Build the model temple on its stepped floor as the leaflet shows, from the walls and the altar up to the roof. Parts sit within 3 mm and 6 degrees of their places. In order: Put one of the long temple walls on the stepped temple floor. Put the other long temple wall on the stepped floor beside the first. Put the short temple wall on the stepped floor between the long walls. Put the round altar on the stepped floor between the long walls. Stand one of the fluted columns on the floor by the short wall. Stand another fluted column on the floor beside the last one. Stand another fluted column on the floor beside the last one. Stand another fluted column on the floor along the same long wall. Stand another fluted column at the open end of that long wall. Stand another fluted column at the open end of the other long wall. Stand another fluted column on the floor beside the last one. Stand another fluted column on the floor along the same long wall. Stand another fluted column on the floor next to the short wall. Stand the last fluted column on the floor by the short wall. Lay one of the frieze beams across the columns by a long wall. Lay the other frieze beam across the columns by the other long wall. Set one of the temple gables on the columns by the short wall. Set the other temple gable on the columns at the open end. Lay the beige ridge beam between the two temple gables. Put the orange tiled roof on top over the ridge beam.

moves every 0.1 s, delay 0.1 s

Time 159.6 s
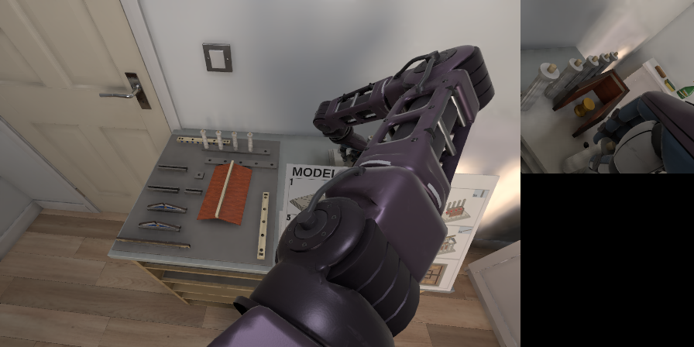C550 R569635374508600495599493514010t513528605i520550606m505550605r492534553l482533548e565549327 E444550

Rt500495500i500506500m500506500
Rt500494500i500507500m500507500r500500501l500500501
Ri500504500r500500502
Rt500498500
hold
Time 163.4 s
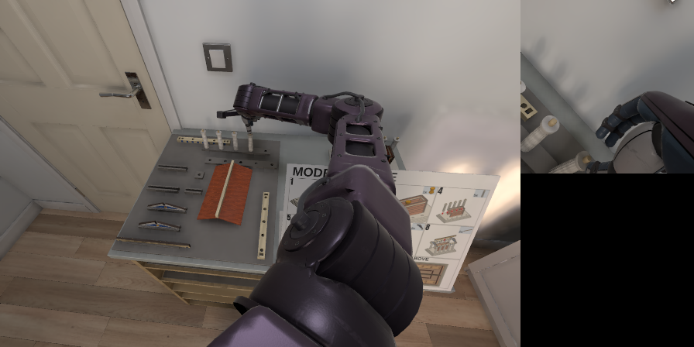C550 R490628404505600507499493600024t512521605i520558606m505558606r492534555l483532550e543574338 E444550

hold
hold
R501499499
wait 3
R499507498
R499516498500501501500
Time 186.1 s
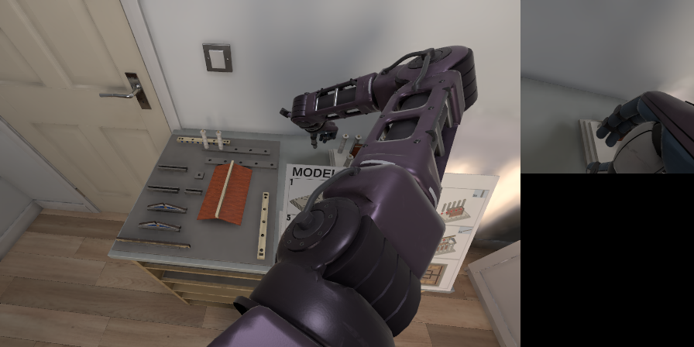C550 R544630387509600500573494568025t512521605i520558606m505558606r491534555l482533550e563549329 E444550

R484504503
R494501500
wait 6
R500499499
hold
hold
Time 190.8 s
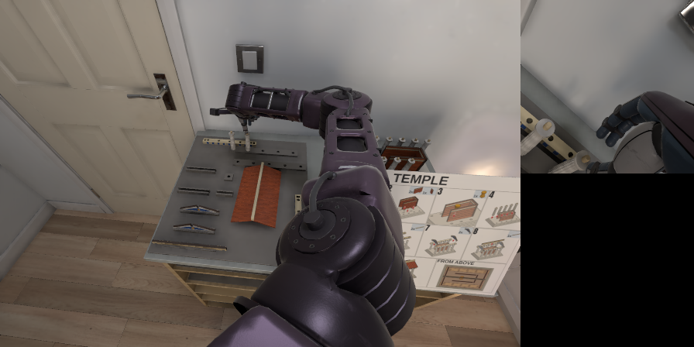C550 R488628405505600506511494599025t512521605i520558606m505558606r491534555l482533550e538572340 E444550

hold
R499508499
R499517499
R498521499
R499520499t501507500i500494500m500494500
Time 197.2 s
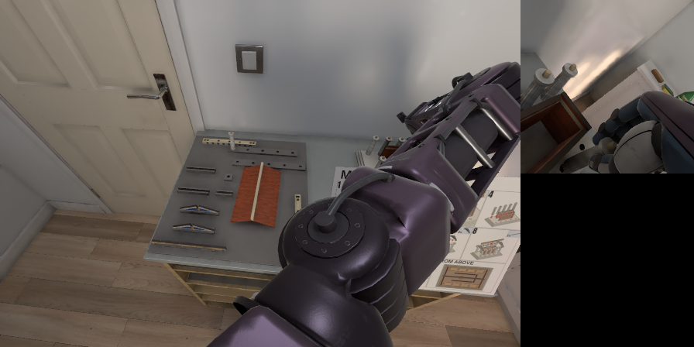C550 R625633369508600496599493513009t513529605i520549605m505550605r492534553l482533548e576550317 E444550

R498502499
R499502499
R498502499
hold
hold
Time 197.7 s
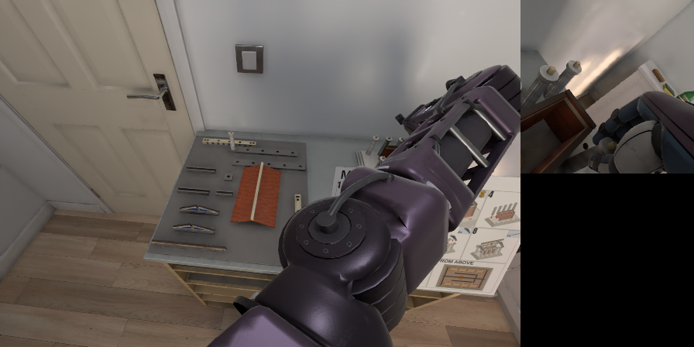C550 R625635369508600496599493513009t513529605i520549605m505550605r492534553l482533548e575551318 E444550

hold
R498500499
R498501499t500503499i499499500m500499500
R498501500t500501500i500499500
R498500500t500499500i500501500m500501500
Rt500497500i500503500m500503500
Rt500495500i500505500m500506500
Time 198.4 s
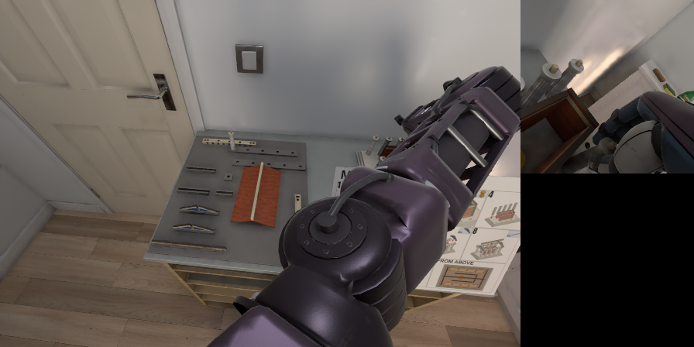C550 R625636369508600496599493513010t513528605i520549606m505550606r492534553l482533548e575552318 E444550

Rt500493500i500507500m500507500r500500501l500500501
Rt500495500m500504500r500500502
Rt500498500l500500502
hold
Rr500500501
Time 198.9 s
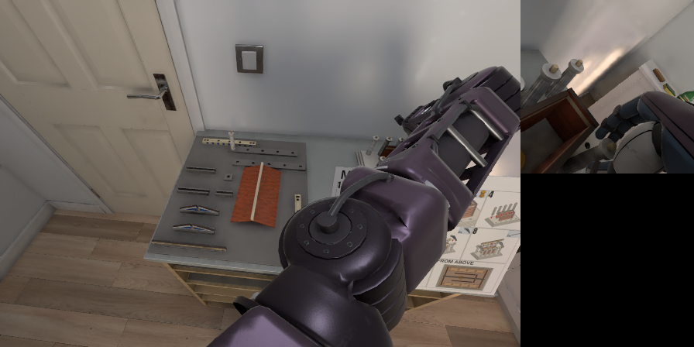C550 R625636369508600496599493513024t513521605i520557606m505557606r492534554l482533549e575552318 E444550

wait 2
R498495499
R498489499
R498482499
R497478499t500499500i499501500m500501500
R488477501501497500500
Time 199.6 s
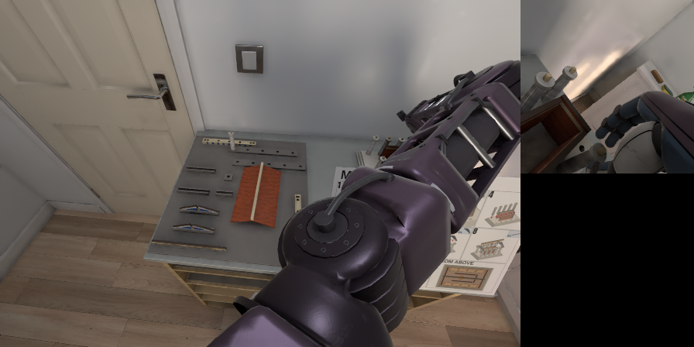C550 R625631369508600496599493513024t513521605i520557606m505557606r492534555l482533550e576549317 E444550

R477478504501494500500
R462481509502490500500
R452486512502486501500
R446492514502484502500
R444495514501484503500e500495498
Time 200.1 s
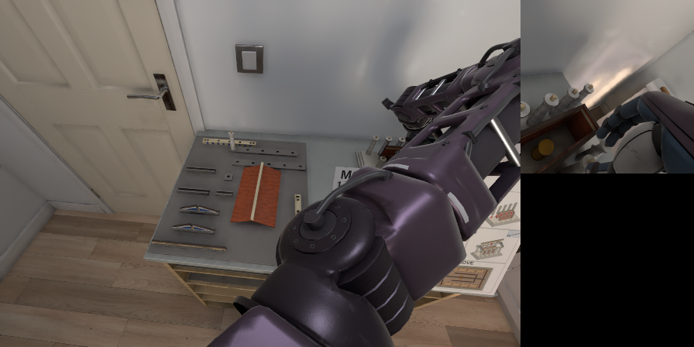C550 R609621374508600500595493529026t512520605i519558606m505558606r492534555l482533550e577539312 E444550

R445498514501484503500
R446500513501484503500
R445502513500485503500
R444502513500485503500
R444503513499486502500
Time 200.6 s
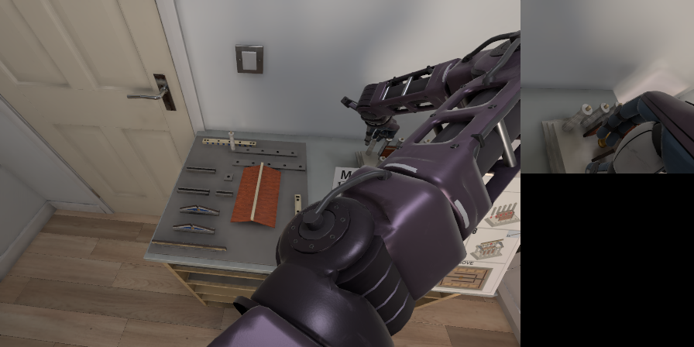C550 R581621381503600502584496554026t512520605i519558606m505558606r492534555l482533550e576538313 E444550

R445504513499486502500
R445505513499486502500
R445504513499486502500
R444504512499487502500
R445504512499487502500
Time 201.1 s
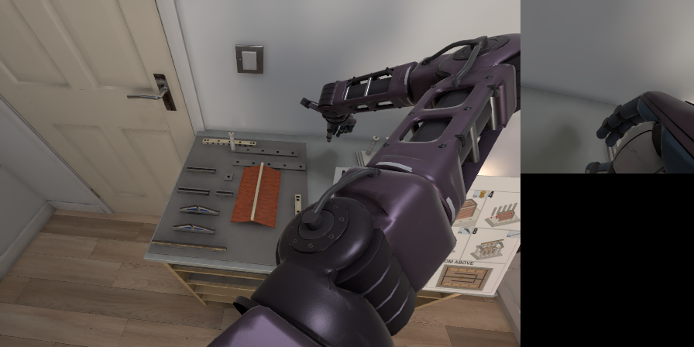C550 R553623388500600500568500573026t512520605i519558606m505558606r492534555l482533550e571543321 E444550

R445504512499487501500
R445503512499487501500
R444503512500487500500
R445502512500487500500
R445501511500488499500
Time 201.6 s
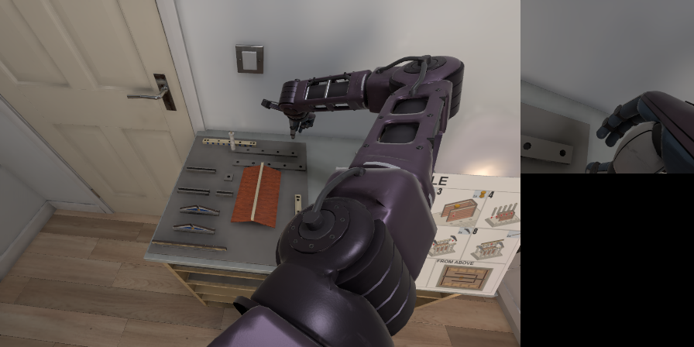C550 R525625394499600498549502587026t512520605i519558606m505558606r492534555l482533550e561553331 E444550

R445501511501488499500
R445501511502488499500
R444500511502488498500
R445499511503488498500
R446499510504488498500e463516510
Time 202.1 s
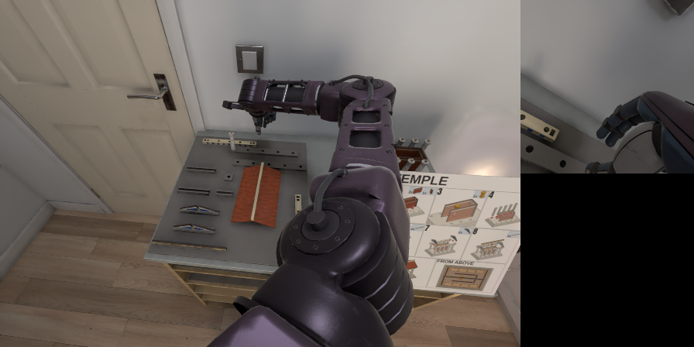C550 R497626401502600499529500596026t512520605i519558606m505558606r492534555l482533550e546565339 E444550

R450500509504488498500e464512508
R456501508504490498500
R467504505503493498500
R478506503503495499500
R488504501
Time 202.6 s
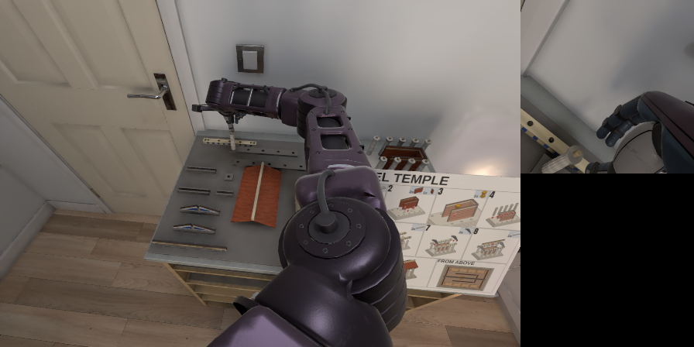C550 R475627405505600505512495599026t512520605i519558606m505558606r492534555l482533550e528572343 E444550

R496502500501499500500
hold
hold
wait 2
R501499498
R502499498
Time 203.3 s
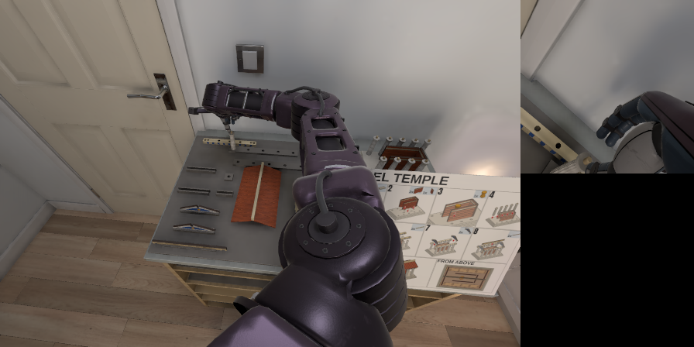C550 R473628406505600506511493599026t512520605i519558606m505558606r492534555l482533550e525573343 E444550

hold
hold
hold
R500508499
R500517498
R500521498
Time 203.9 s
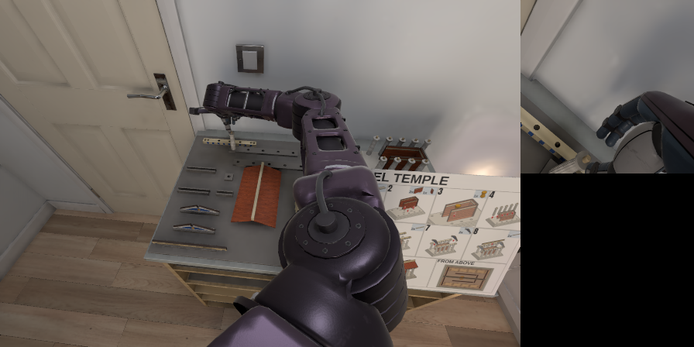C550 R474629406505600506511493599026t512520605i519558606m505558606r492534555l482533550e525574343 E444550

R500519499500500501500t500507500i500494500m500494500
R500514499
R500508499t500507499i500493499m500494499
Rt500506499i500493499m500494499
Rt500506500m500494500
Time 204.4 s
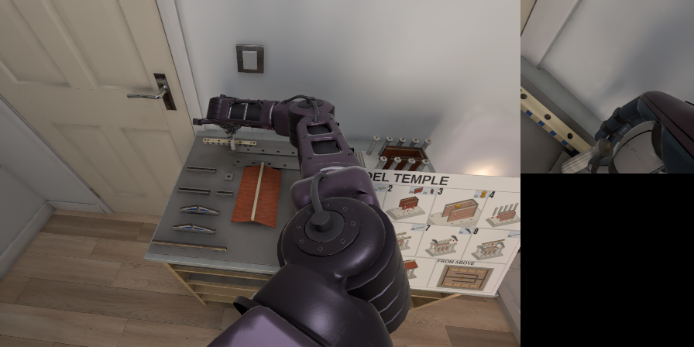C550 R474638406504600506511494599014t513527605i520552606m505553606r492534555l482533550e524577342 E444550

Rt500499500i501500500m500497500
Rt501503499i500500499m500500499l500500499
Rr500500499
Rt500506499i499497500m500498500r500500498l500500498
R500500499m500497500
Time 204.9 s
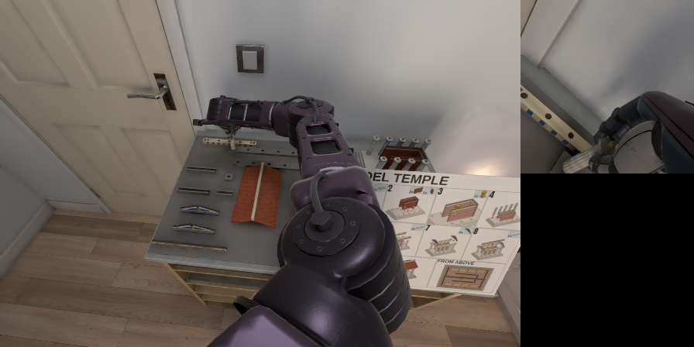C550 R474638406504600506511493599010t513528605i520550605m505550605r492534555l482533549e524577342 E444550

Rt500504499m500497499
Rr500500499
R500499498
hold
hold
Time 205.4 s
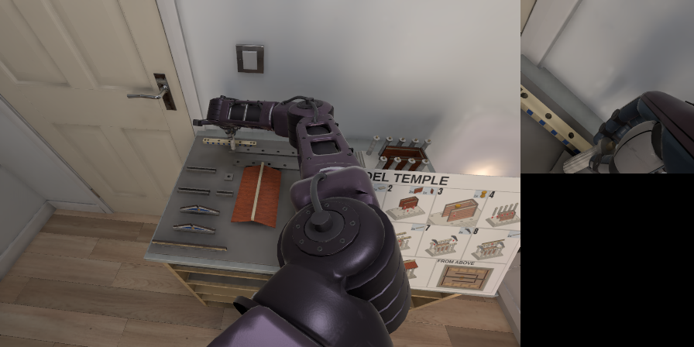C550 R474638406504600506511493599009t512528605i520549606m505549605r492534553l482533548e524578342 E444550

hold
R500493499
R502486499500501500500
R510482496499502500500
R521483492499503501500
R535484488498505501500
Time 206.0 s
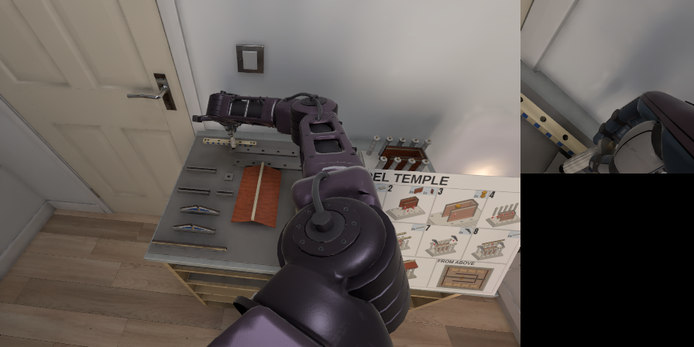C550 R475634405504600506512494599009t512528605i520549606m505549605r492534553l482533548e526575342 E444550

R546483486497507502500t500504499
R552484484497508502500i500498499
R555485483497509502500
R554486483497508502500
R555486483497508502500
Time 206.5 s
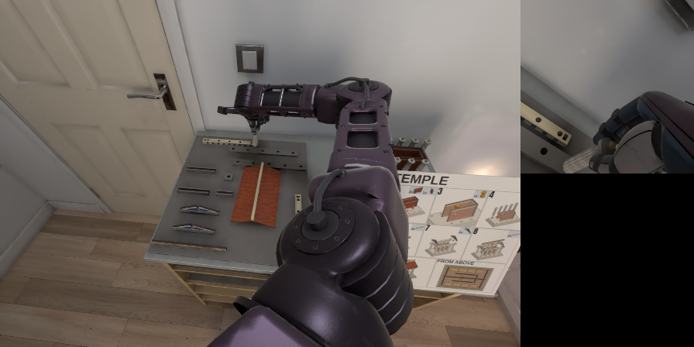C550 R498626399501600502524498597009t512528605i520549605m505550605r492534553l482533548e547565338 E444550

R554486483498508502500
R555487483499508502500e535471476
R554488483499507501500e531472474
R554488483499508501500e528474473
R555488483499508500500
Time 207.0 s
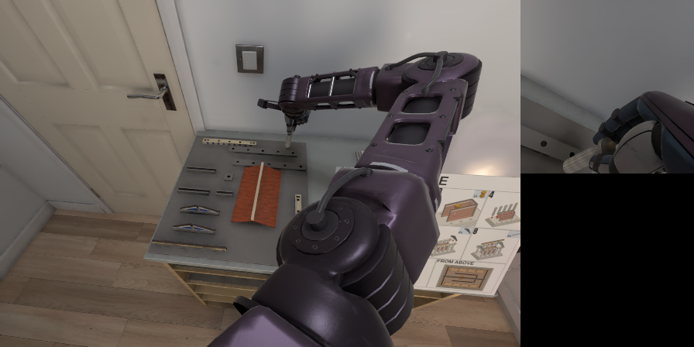C550 R526620390498600500537501593009t512528605i520549605m505550605r492534553l482533548e566549327 E444550

R554487483499509500500
R554488483500509500500
R553488484500509500500
R554489485500509500500
R554489485500509500500
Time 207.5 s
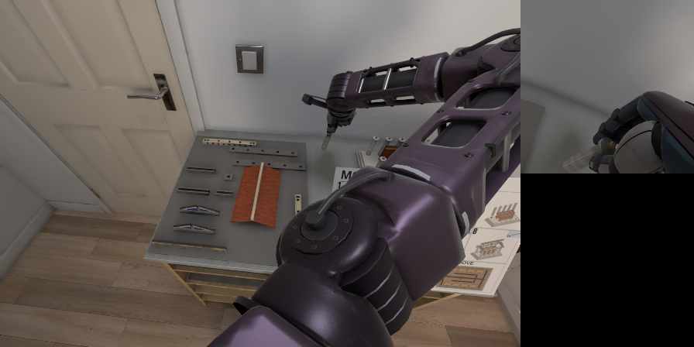C550 R554614382497600500551502586009t512528605i520549605m505550605r492534553l482533548e577537312 E444550

R554489485501509499500
R553489484501509499500
R553490485500509498500
R554490485500510498500
R554490486500510498500e506498483
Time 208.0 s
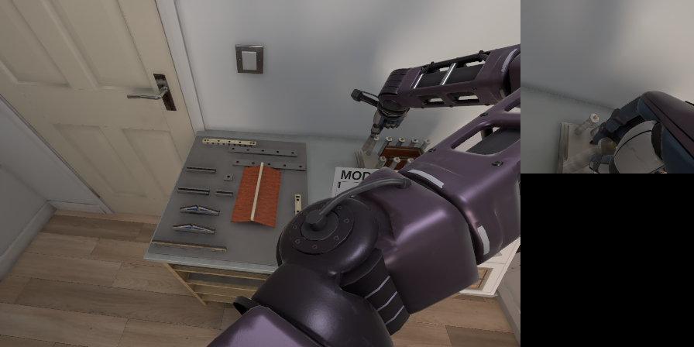C550 R582609374498600501564500577009t512528605i520549605m505550605r492534553l482533548e582529299 E444550

R554491486501510498500
R553492487501511498500
R555493487500512498500
R554496489500513497500
R553499490500514497500
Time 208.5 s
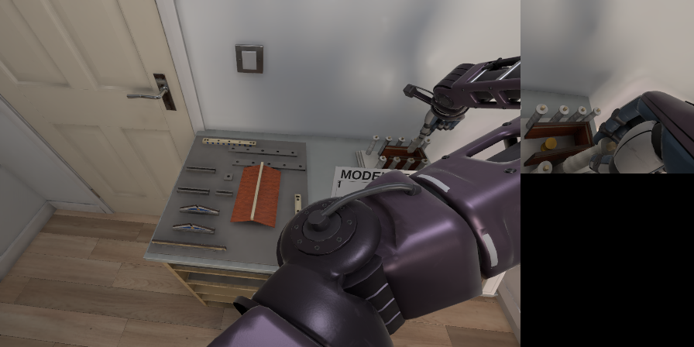C550 R611604368500600502578498563009t512528605i520549605m505550605r492534553l482533548e584529292 E444550

R550506494500516497500
R544516497499517496500
R528531503498517496500
R513543507498516497500
R501547508499513497500
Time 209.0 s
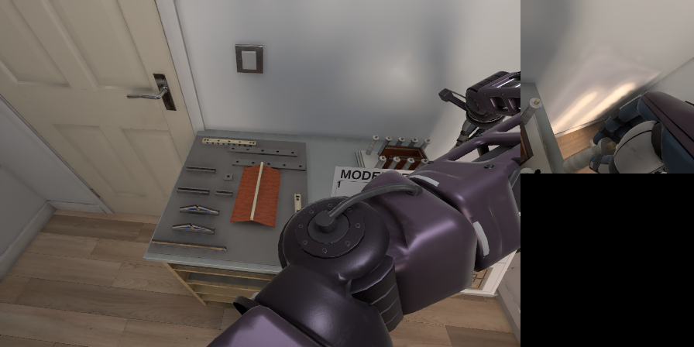C550 R635611365505600500592495539009t512528605i520549605m505550605r492534553l482533548e585539299 E444550

R496543506499509497500
R495533503499505498500
R496523502
R497513500t501504499
R497504500
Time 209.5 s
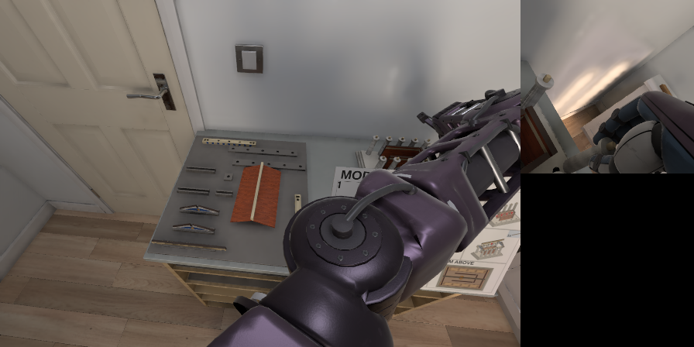C550 R636630367507600497596493526009t512528605i520549605m505550605r492534553l482533548e581554310 E444550

hold
hold
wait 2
R497499499
R496499499
R496499499
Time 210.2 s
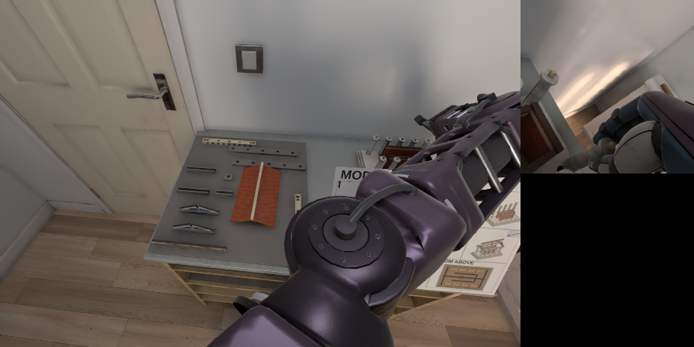C550 R636632367508600497596493526009t513528605i520549605m505549605r492534553l482533548e581555311 E444550

hold
hold
R498500500
R498502501
R497503501500501500500
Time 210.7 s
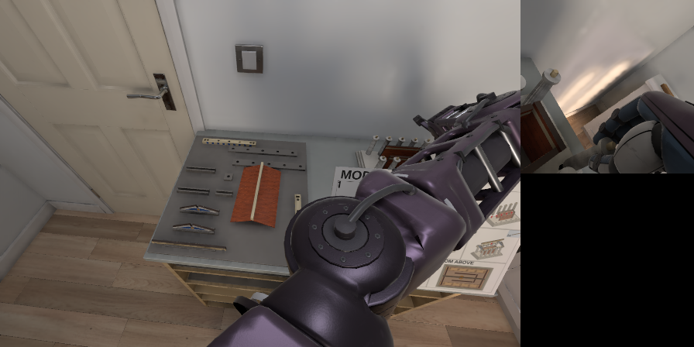C550 R636632368508600497596493526009t513528605i520549605m505549605r492534553l482533548e581555311 E444550

R497503500
R498503499
R498503499
hold
hold
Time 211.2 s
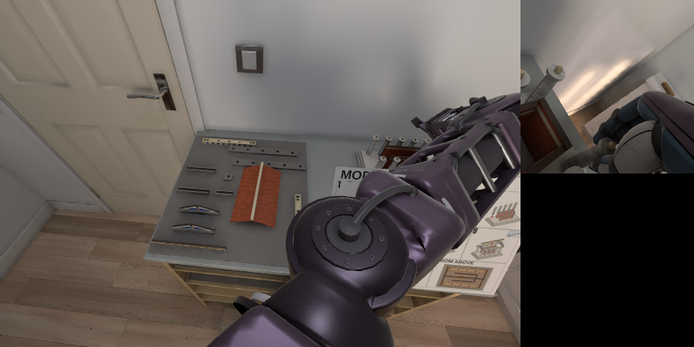C550 R635634368507600497597493525009t513528605i520549605m505549605r492534553l482533548e580557312 E444550

hold
R498500499
R498501499t501503500m500499500
R498501499t500501500i500499500
Rt500499500i500501500m500501500
Rt500497500i500503500m500503500
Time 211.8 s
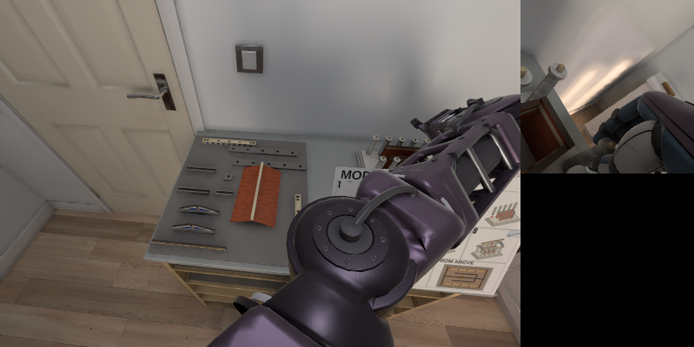C550 R635635368508600497597493525010t513528605i520550606m505550606r492534553l482533548e580558312 E444550

R498499499t500495500i500506500m500505500
Rt500494500i500507500m500507500r500500501l500500501
Rm500505500r500500502
hold
Rt500500499r500500502l501500501
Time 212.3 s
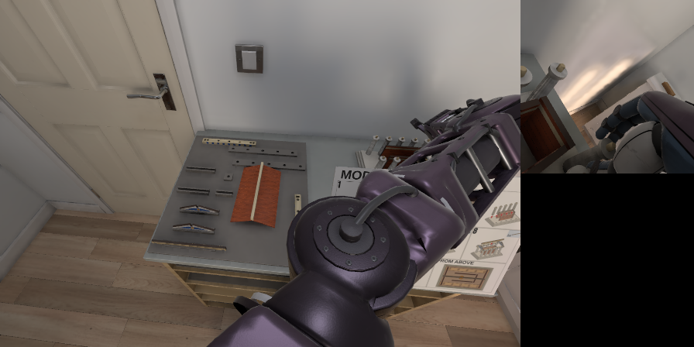C550 R635635368508600497597493525024t512521605i520557605m505557606r492534554l482533549e580558312 E444550

hold
hold
Rl500500501
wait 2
R498494499
R498489499
R498483498
R496479499501499500500t500498501i500502500m500502500
R489477503501497500500
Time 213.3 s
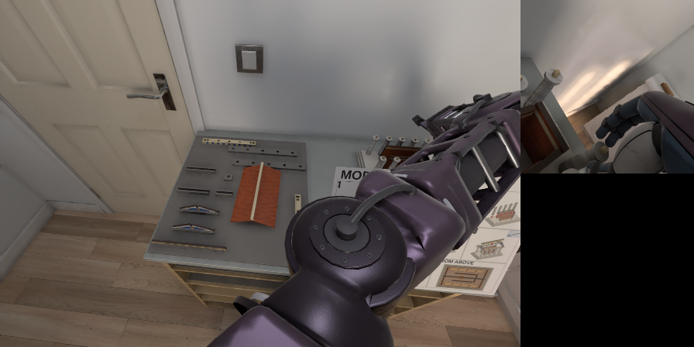C550 R635632368508600497597493525024t513522604i520558605m505557606r492534555l482533550e580555311 E444550

R480478507501495500500t500498500
R466483512500492500500
R456489516501489500500
R450494518501488500500
R449498518501489500500
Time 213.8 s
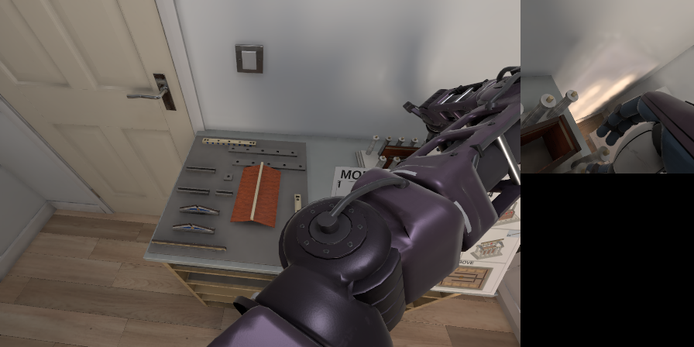C550 R623622373508600499593493536028t512519604i520559606m505559606r492534556l482533550e581544309 E444550

R448503518500489501500
R448506517500489501500
R449509515500489502500
R449511514500489502500
R450514512499489501500
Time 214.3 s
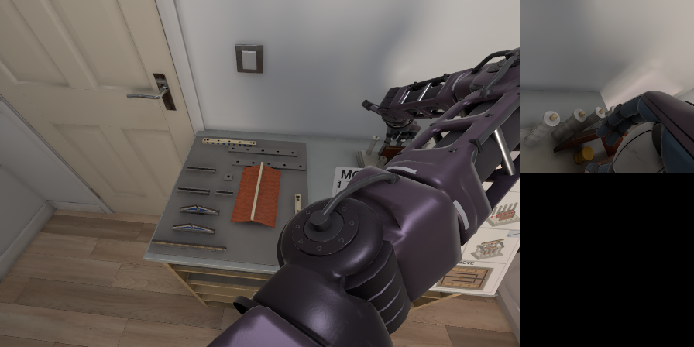C550 R598624382507600501584493553028t512519604i520559606m505559606r492534556l482533550e577542313 E444550

R451518511499489501500
R451522510499489501500
R453523508499490501500
R456523507499490501500
R460521506499491501500
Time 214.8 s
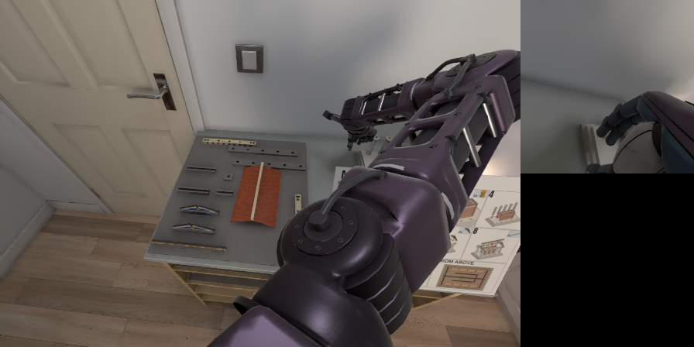C550 R573634388505600501573496569028t512519604i520559606m505559606r492534556l482533550e572548321 E444550

R466517505499493500500
R474511504500496500500
R484506502
hold
R499499499
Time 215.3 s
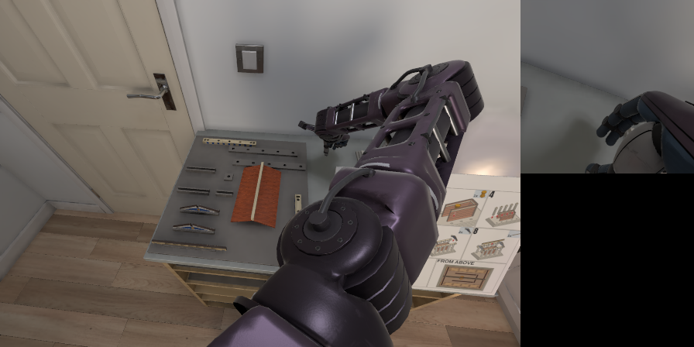C550 R558642391505600500565497576028t512519604i520559606m505559606r492534556l482533550e566554327 E444550

hold
hold
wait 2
R500500500
R501500500
hold
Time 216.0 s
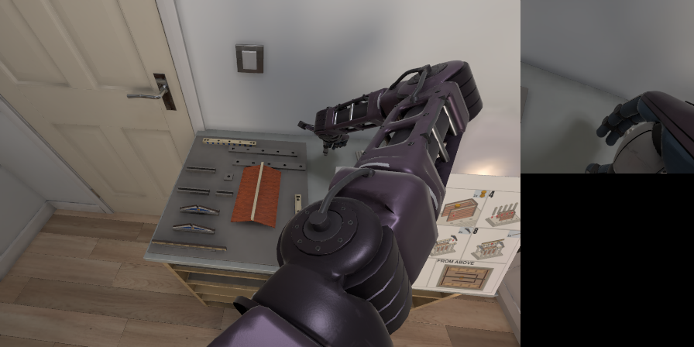C550 R558642391504600500565497576028t512519604i520559606m505559606r492534556l482533550e566554327 E444550

hold
R499499499
hold
B504502500
B514507500
B526513500
B530515500
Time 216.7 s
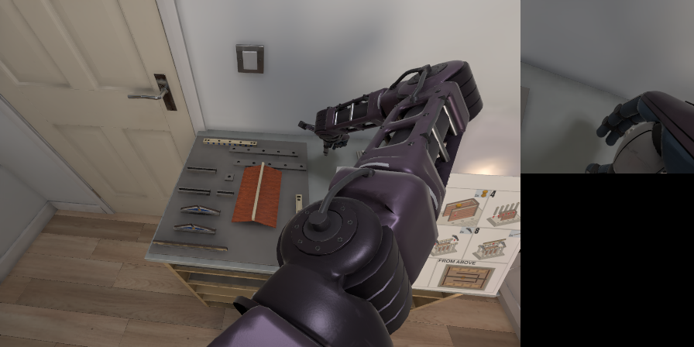C550 R557642391504600500565497576028t512519604i520559606m505559606r492534556l482533550e564554328 E444550

B523511500
hold
hold
hold
hold
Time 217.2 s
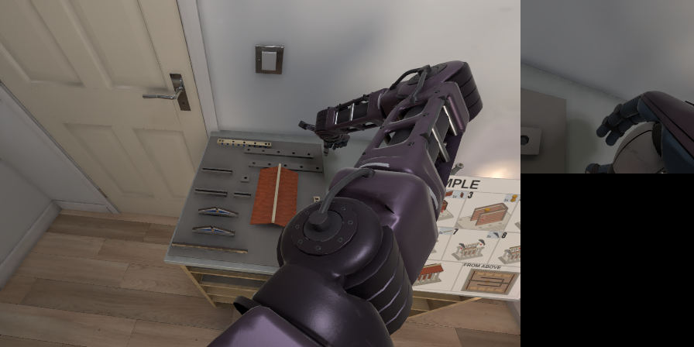C550 R559642391505600500565497576028t512519604i520559606m505559606r492534556l482533550e567554327 E444550

hold
hold
hold
hold
hold
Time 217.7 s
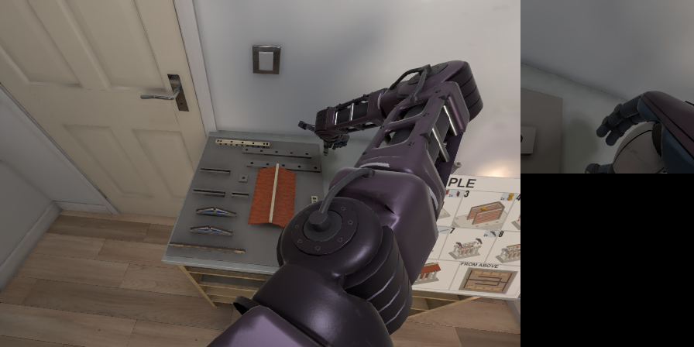C550 R558642391504600500565497576028t512519604i520559606m505559606r492534556l482533550e566554327 E444550

hold
R485499503500498501500
R471499507499496501500
R456498511498494502500
R448498513498491503500
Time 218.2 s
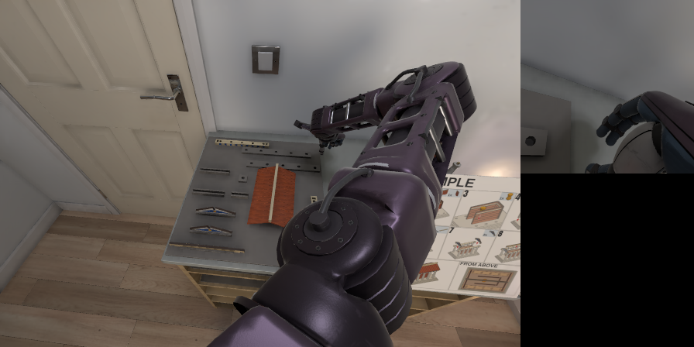C550 R553642392503600500563498577028t512519604i520559606m505559606r492534556l482533550e564555329 E444550

R443499514498489503500
R443501514499489502500
R443503514500488502500
R444504514500488501500
R443505515501488501500
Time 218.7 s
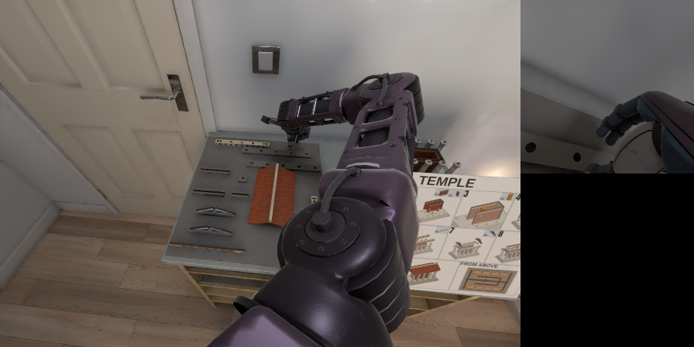C550 R525642400499600497548503588028t512519604i520559606m505559606r492534556l482533550e553562336 E444550

R444505515501487500500
R443505515502486500500
R446504515502486500500e459513509
R448503515502486500500
R454502514502486499500
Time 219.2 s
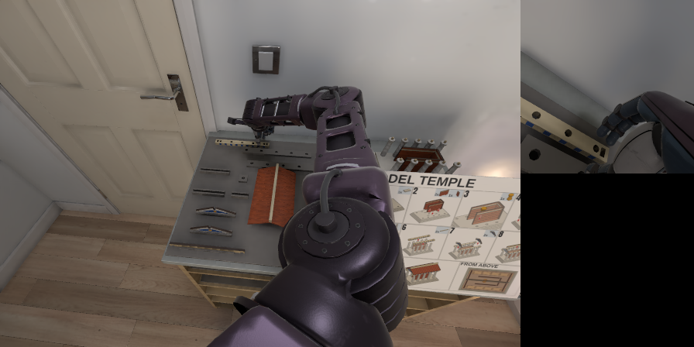C550 R496645408500600498526502596028t512519604i520559606m505559606r492534556l482533550e534571342 E444550

R466505510502489500500
R478507506502493500500
R490505503
hold
R500499499
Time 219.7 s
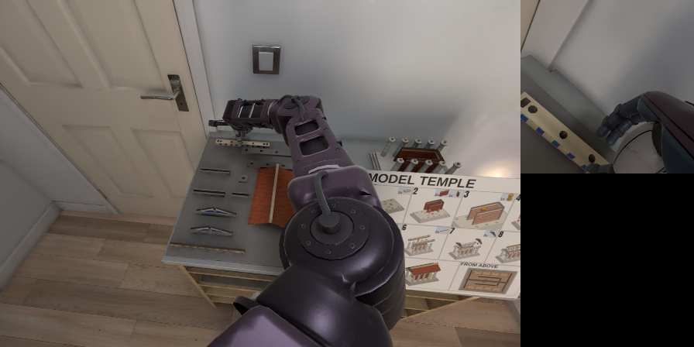C550 R481648413501600500510500599028t512519604i520559606m505559606r492534556l482533550e519576342 E444550

hold
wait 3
R501499498
hold
hold
hold
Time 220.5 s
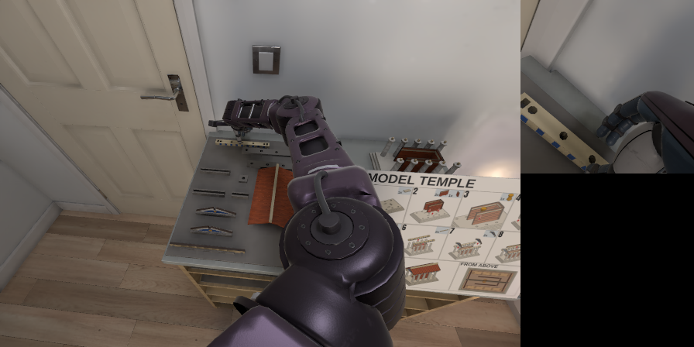C550 R481648413500600500510500599028t512519604i520559606m505559606r492534556l482533550e519576342 E444550

R500505499
R500510498500500501500
R500513498
R500512498t500505500i500494500m500494500
R500508499
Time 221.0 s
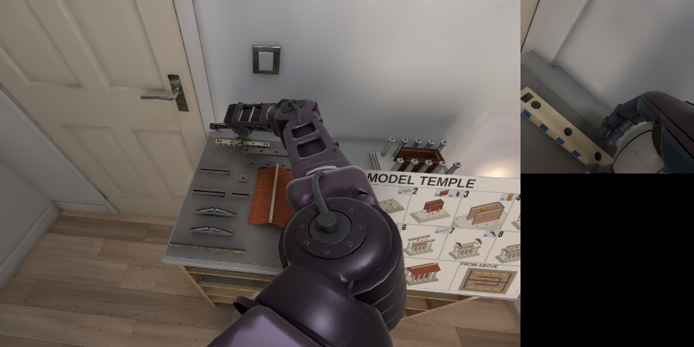C550 R481652413500600500510500599028t512519604i520559606m505559606r492534556l482533550e518578342 E444550

R500504499t500505500i500494500m500494500
Rt500504500i500494500m500494500
Rt500501500i500494499m500496499
Rt500502499i499498499m500498499
Rr500500499l500500499
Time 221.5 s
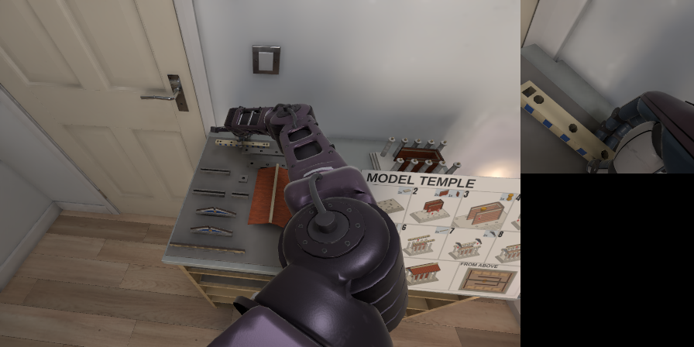C550 R481654413500600500510500599017t512523605i521552606m506552606r492534556l482533550e516580342 E444550

Rt501503499r500500498l500500498
R500498498
R500494498
R503487497499500500500t500502500
R510481494498501499500i500499500
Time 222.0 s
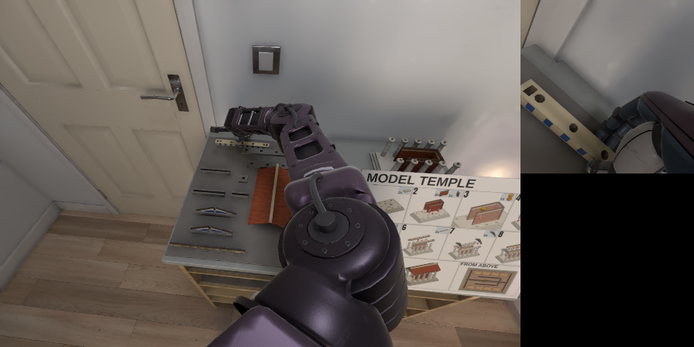C550 R481654413500600500510500599017t513523604i520552605m506552606r492534554l482533548e517580342 E444550

R520476488498501499500
R529472483498502498500
R536471479497501498500
R539471477497501499500
R538471477498500500500
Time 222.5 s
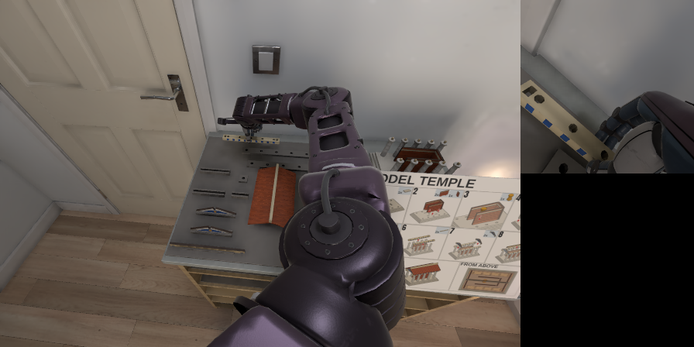C550 R492642407502600497512503599017t513523605i520552605m506552606r492534554l482533548e534570342 E444550

R538470478
R538471478500499500500
R537471477501498501500
R536472477502497501500e542480474
R534474478502497502500e539483472
